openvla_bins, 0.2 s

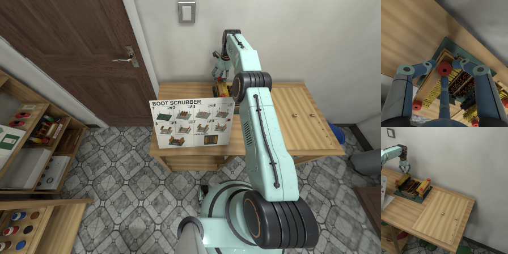R 197 -331 849, 0 39 92, 99 -9 4, 37, tips 0 -27 147, 23 13 147, -23 13 147. Base. Head 0 62. Camera 741, 0 -47 -88

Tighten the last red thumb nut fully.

128 128 128 128 93 44 67 128 128 128 128 128 128 128 128 128 128 128 128 128 128
